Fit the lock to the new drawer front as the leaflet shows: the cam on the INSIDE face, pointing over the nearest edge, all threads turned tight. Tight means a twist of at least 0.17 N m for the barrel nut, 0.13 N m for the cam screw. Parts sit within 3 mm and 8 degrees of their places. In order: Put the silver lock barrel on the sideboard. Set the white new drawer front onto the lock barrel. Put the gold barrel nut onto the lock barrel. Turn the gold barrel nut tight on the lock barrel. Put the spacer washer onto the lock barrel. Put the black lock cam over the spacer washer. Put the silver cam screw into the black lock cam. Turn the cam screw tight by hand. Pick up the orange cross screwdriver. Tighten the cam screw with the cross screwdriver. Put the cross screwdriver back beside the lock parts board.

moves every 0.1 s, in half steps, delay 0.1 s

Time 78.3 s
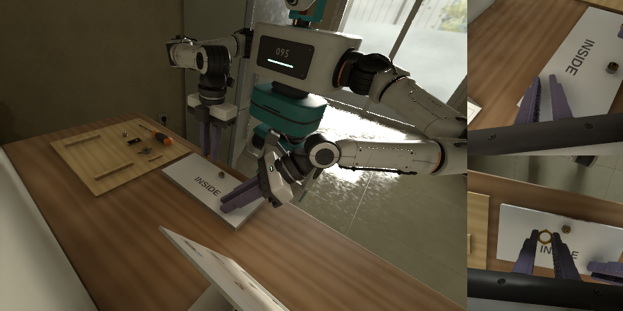C534 R495593381501600502590500456025e462536445 L504605347430571500500500600016e625545340

R535530481499442497500
R520540489498468499500
R506536495498488499500
R501524498
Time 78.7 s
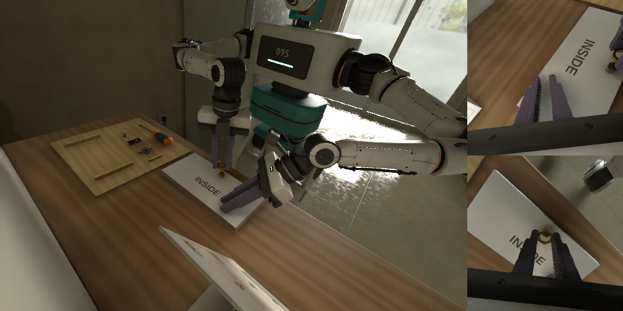C534 R501599378501600502600499491025e466538442 L504605347430571500500500600016e625545340

R498512499500500500500
hold
hold
hold
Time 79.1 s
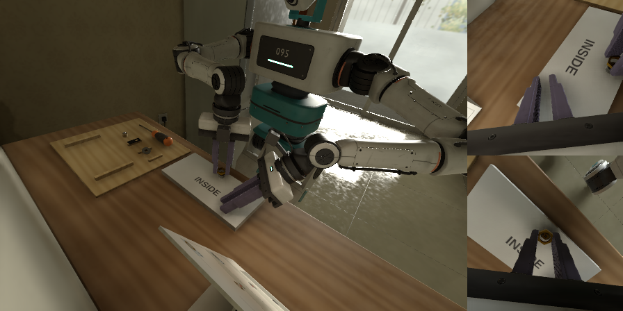C534 R502602378502600502600499493025e466539443 L504605347430571500500500600016e625545340

hold
R501504498
R501510498
R501510498
R500508500
R500508500
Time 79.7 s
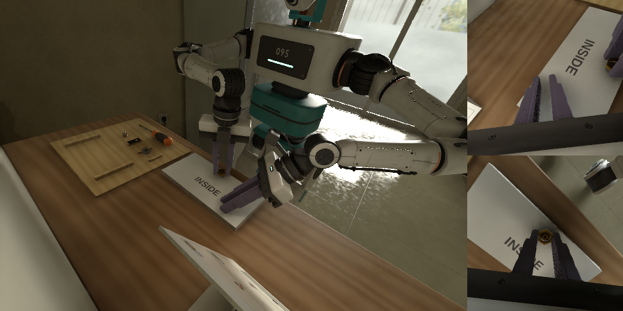C534 R502603377502600502600499493025e466540442 L504605347430571500500500600016e625545340

R498508499
hold
hold
R498502499502548501500
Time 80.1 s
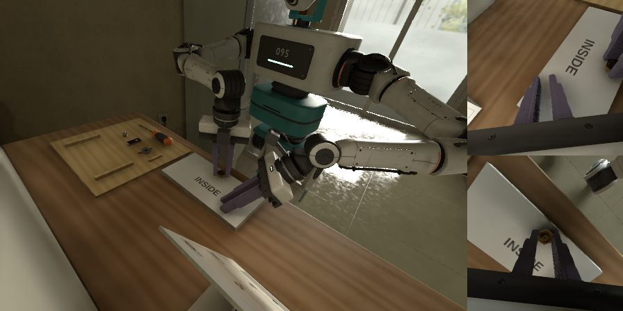C534 R502604378502600502600498493025e466540443 L504605347430571500500500600016e625545340

R498500499503598502500e504516501
R497500501503616502500
R499500502501618503500
R499500502501618503500
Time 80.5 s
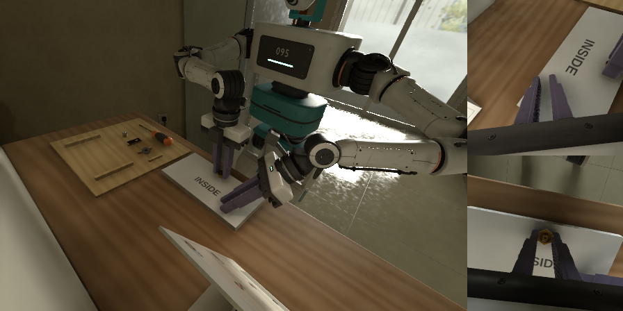C534 R502604378502600502572500431025e466543443 L504605347430571500500500600016e625545340

R499500502503618502500
R499500502503618502500
R501500503503618502500
R502500501502618501500
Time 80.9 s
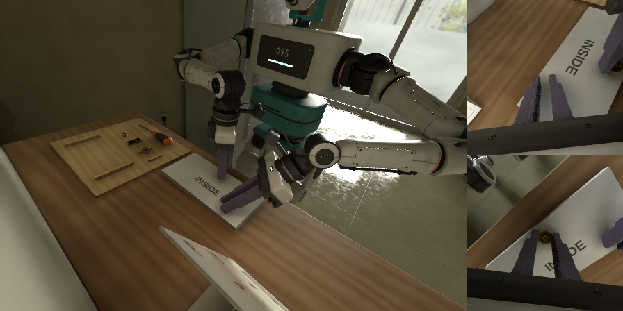C534 R502604378501600502492502400025e467544443 L504605347430571501500500600016e625545340

R502500501502618501500e504518501
R502500501503618502500
R502500501503618502500
R503500499502618501500e500502500
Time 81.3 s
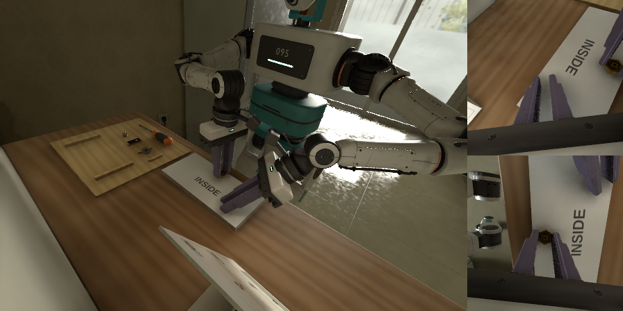C534 R502604378502600502412502453025e468548443 L504605347430571501500500600016e625545340

R503500499502618501500
R503500499503616502500
R503500499503616502500
R503500499502618501500e497488498
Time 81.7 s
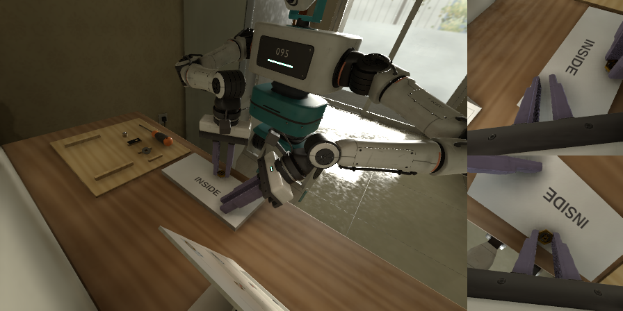C534 R502604378502600502404501528025e468549443 L504605347430571501500500600016e625545340

R502500497502618501500
R502500497503618502500
R502500497503618502500e504502498
R501500498501618503500e498494499
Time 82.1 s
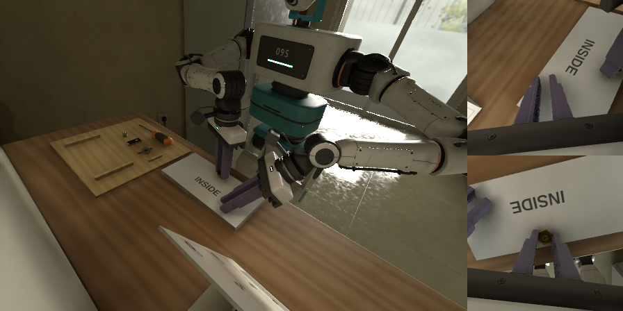C534 R502604378501600502461499592025e468549443 L504605347430571500500500600016e625545340

R499500497501618503500
R499500497502618501500
R499500497502610501512
R499500497502568501500
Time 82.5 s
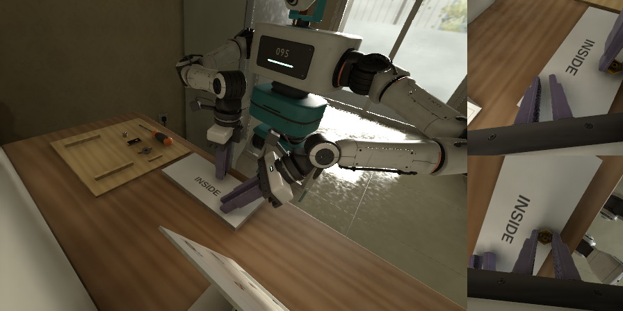C534 R502604378501600502555498584025e469550443 L504605347430571501500500600016e625545340

R499500497502524501500
hold
R497502501500500500500
hold
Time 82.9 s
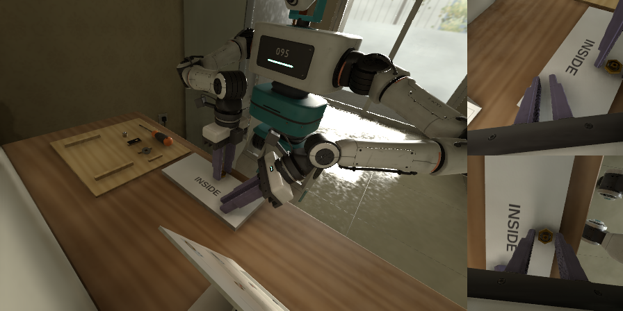C534 R502604377501600502563498577037e469550442 L504605347430571500500500600016e625545340

hold
hold
R500500500499452497500
R499500502499404497500
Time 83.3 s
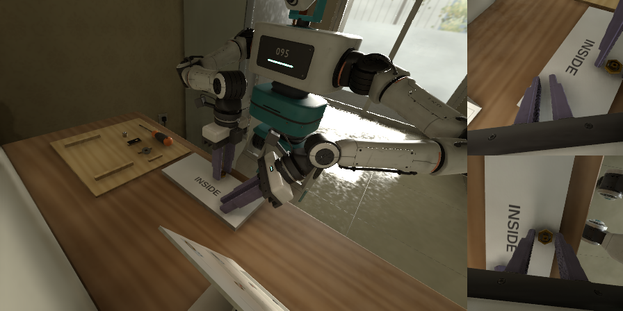C534 R502604378502600502552498585037e469550443 L504605347430571500500500600016e625545340

R497500501499386497500
R498502499499384497500
R498502499497384498500
R500502500497384498500
